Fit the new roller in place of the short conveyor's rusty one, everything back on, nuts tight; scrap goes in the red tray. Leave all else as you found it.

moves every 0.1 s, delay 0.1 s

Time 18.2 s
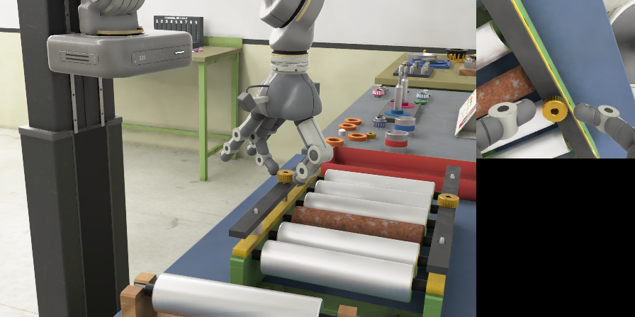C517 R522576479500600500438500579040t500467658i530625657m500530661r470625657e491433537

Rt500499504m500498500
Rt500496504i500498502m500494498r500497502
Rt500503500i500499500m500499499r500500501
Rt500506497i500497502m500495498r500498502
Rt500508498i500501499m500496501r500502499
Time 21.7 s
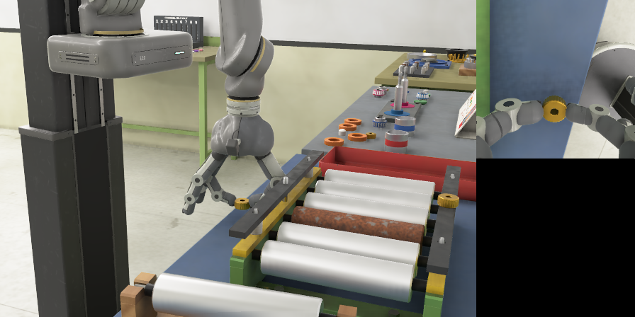C517 R504600503499600501403499525023t500474657i530594676m500521659r470595676e488437527

R500509500
hold
hold
R499500500500502500500t500506498m500489495
R499500500500505500500t500503499m500495498
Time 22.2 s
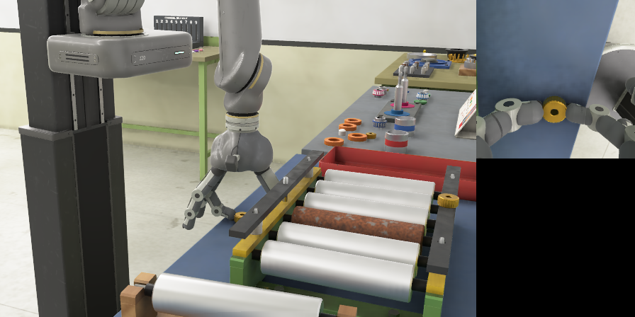C517 R504605503500600500403500525023t500474657i530594676m500521659r470595676e489441524

R500500501500506500500t500499500m500500501
R500500501500506500500t500498500m500502500
R500500500500506500500t500497500m500503500
R500500500500505500500t500496500m500504499
Rt500494500i500513494m500507500r500512494
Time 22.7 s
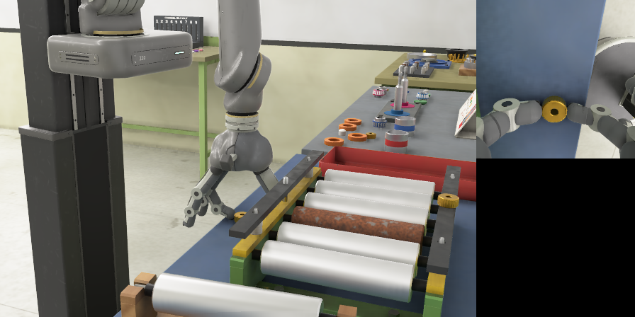C517 R504605503500600500406500535028t500472657i530594676m500523660r470595676e490440525

R500500500500501500500t500497500i500520489r500518490
Ri500523486m500504501r500519489
Rr500515489
R500499500i500512491r500512490
R500494500i500507494r500510492
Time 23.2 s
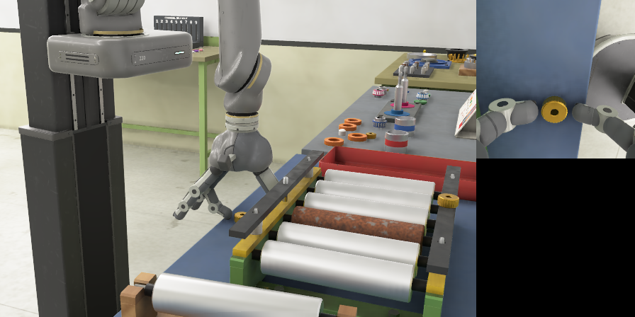C517 R504605503500600500407500538038t500468657i530617664m500529660r470614666e490440525

R500486500e493489505
R500474500i500503497
R500463500501500501500
R500455501i500501499
R500451500
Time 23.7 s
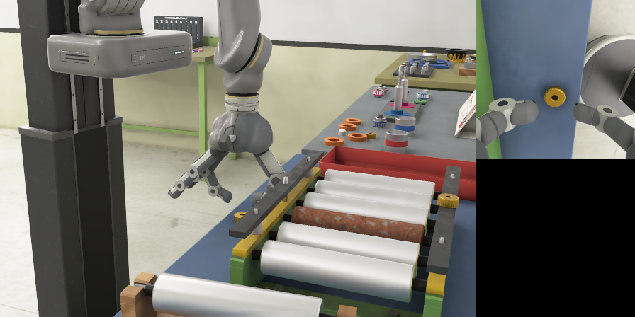C517 R504594503500600500407500538038t500468657i530624657m500530660r470625657e485432531

R499450499500500501500
R500453498501500502500
R506462493501500503500e484485518
R511473487501500503500e494495507
R511485485501500503500
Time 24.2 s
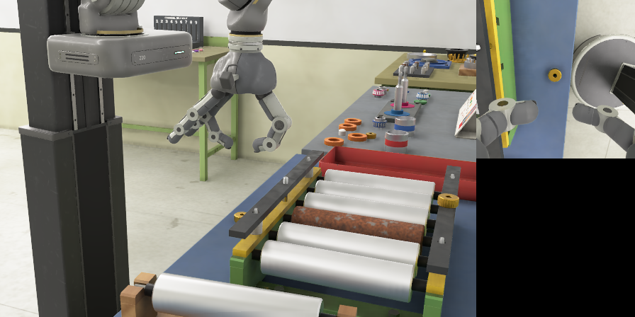C517 R505569502498600501407498538038t500468657i530625657m500530660r470624657e475417547

R509494488501500502500
R505499494501500501500
hold
R500500499
hold
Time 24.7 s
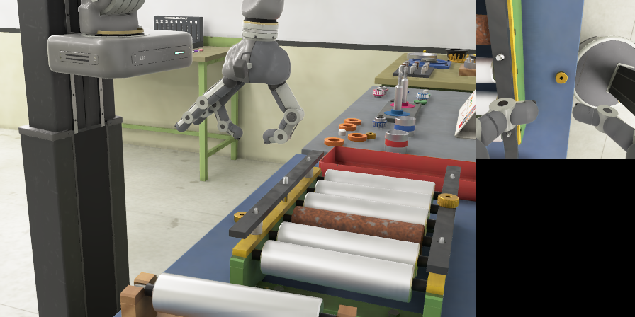C517 R508565497495600503408494538038t500468657i530625657m500530660r470624657e476418547

Rt500500501
Rt500494508i500495504m500507507r500496504
Rt500477518i500485512m500526517r500486510
Rt500457520i500474517m500547518r500474517
Rt500448511i500471517m500551510r500475515
Rt500464504r500479511
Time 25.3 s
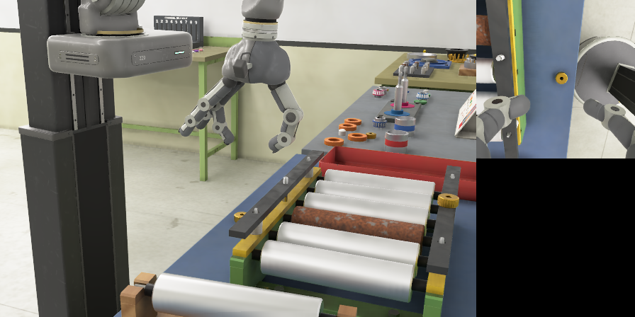C517 R508565497495600502408494538082t500449674i530612667m500554677r470612667e476418546

Rt500479499
Rt500489498m500506499
Rt500494498i500498501
Rt500501499i500494501m500496500r500494501
R502500498t500511499i500487500m500488500r500487500
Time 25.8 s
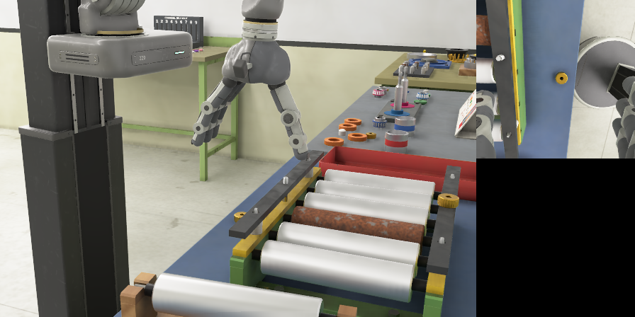C517 R508565497495600502408494538152t500408677i530591678m500590678r470591678e476418546

R504500496i500488500m500488500r500488500
R506500492t500509499i500489500m500489500r500489500
R509501487t500507499i500489500m500489500r500489500
R513501482t500507500i500489500m500489500r500489500
R516501479t500507500i500489500m500489500r500489500
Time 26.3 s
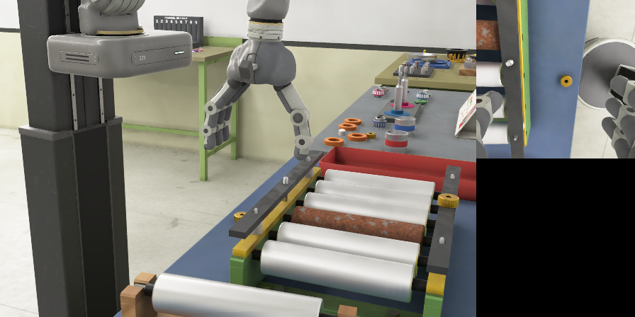C517 R511565494495600502408494538130t500421676i530574678m500574678r470574678e478420545

R518502477t500507500i500489500m500489500r500489500
R518502476t500508500i500489500m500489500r500489500
R515504480t500508500i500489500m500489500r500489500
R511508485t500509500i500489500m500489500r500489500
R507513492t500510500i500488500m500488500r500488500
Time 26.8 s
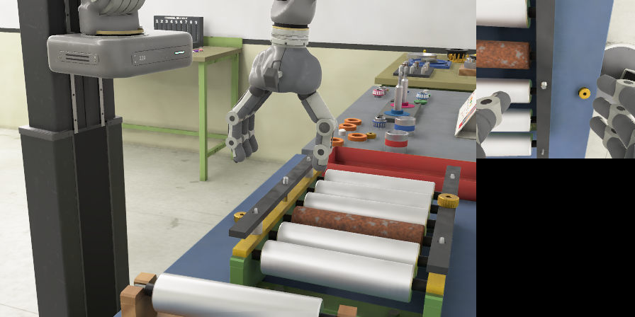C517 R520566481495600503408494538103t500431677i530558678m500557678r470558678e485427538

R504517496t500510500i500488500m500488500r500488500
R501518498t500510500i500488500m500488500r500488500
R500517499t500510500i500488500m500488500r500488500
R500512500t500510500i500488500m500488500r500488500
R499507500t500510500i500488500m500487500r500488500
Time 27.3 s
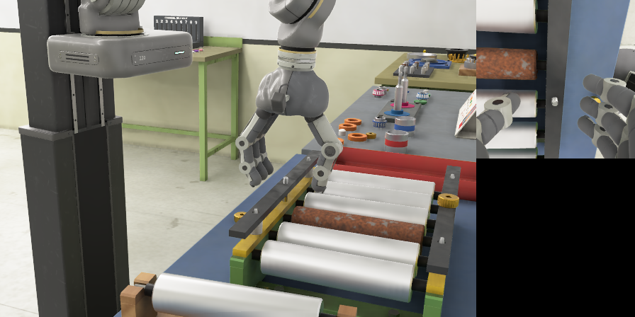C517 R522575479495600503408494538073t500444677i530541678m500540678r470541678e489433534

Rt500511500i500494500m500494500r500494500
R500500500t500511500i500494500m500494500r500494500
Rt500512500
Rt500513499
R500500500t500502499
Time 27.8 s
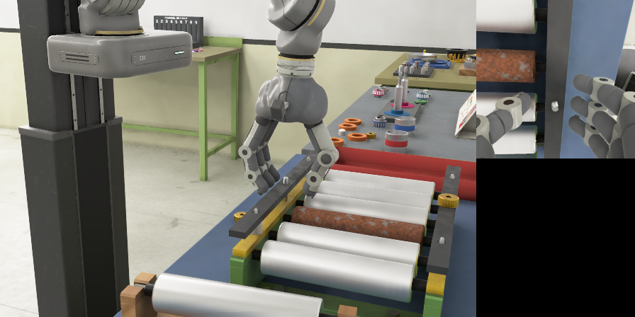C517 R522577479495600502408494538047t500458677i530529678m500528678r470529678e490434533

Rt500505498i500497499m500498499r500497499
Rt500505500i500496500m500497500r500496500
Rt500512500i500488500m500489500r500488500
Rt500511500i500489500m500488500r500489500
Rt500512500i500495500m500494500r500495500
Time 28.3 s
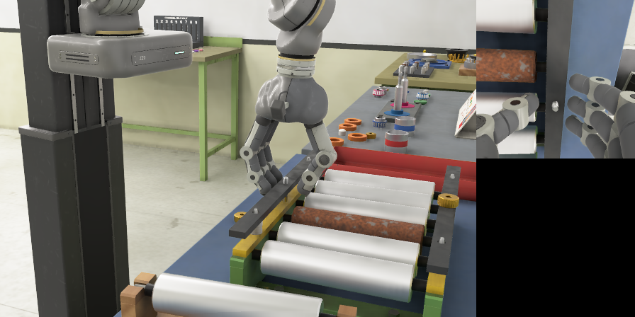C517 R522577479495600502408494538033t500468676i530524678m500524678r470524678e490434533

hold
Rt500509497i500494498m500495498r500494498
Rt500518492i500487495m500487495r500487495
Rt500526486i500481492m500482492r500482492
Rt500526487i500483493m500483493r500483493
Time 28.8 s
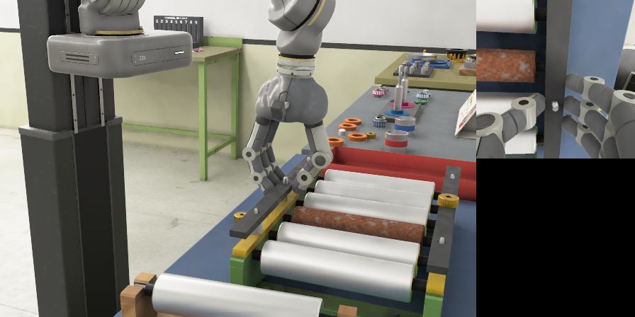C517 R522577479495600502408494538019t500476676i530518678m500518678r470518678e490434533

Rt500528487i500482493m500482493r500482493
hold
hold
R500495500500500501500
R501490500e496496502
R501484500500500501500
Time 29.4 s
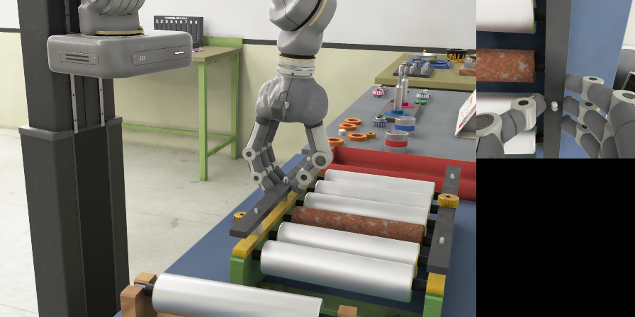C517 R522576479494600503408493538018t500476675i530517678m500517678r470517678e490434533

R500479499
R500480500
R500482500
R500488500
hold
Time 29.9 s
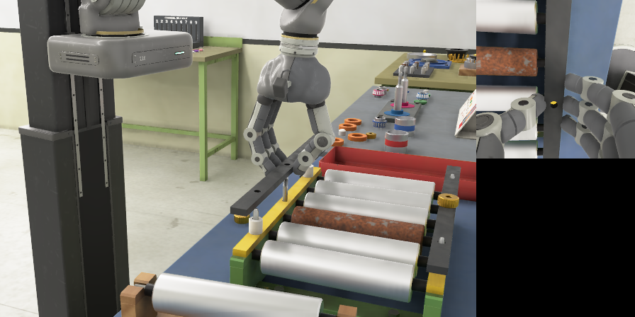C517 R522568479493600503408493538018t500476675i530517678m500517678r470517678e487430536

hold
R495497502501500500500
R487496505
R475496509501500500500
R465496513502500499500
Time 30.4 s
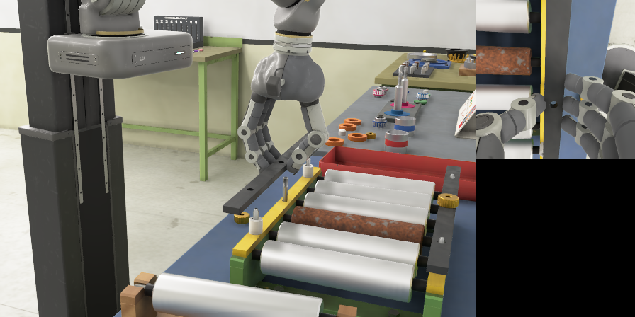C517 R518568480493600504408492537018t500476675i530517678m500517678r470517678e486429536

R459500516503500499500
R459505516503500499500
R469518512
R481530507501500500500e501511481
R491540503
